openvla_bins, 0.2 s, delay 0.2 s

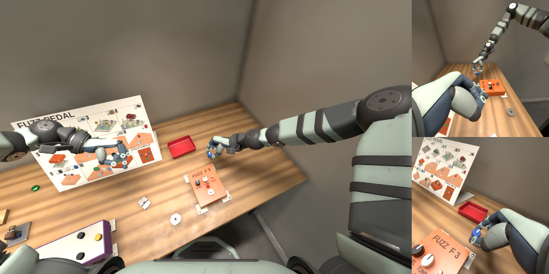R 17 70 636, -49 73 47, -51 -68 53, 6, tips 12 26 104, 13 52 105, 5 38 53, -8 36 47. L -240 85 462, 51 84 17, -75 53 -40, 0, tips 18 -37 67, 15 -40 104, 5 -36 62, -9 -34 56. Base. Head 0 52. Camera 645, 0 -62 -78

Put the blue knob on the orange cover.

131 145 122 128 122 120 0 128 128 128 128 128 128 128 128 128 128 128 128 128 128 128 128 128 128 0 128 128 128 128 128 128 128 128 128 128 128 128 128 128 128 128 128
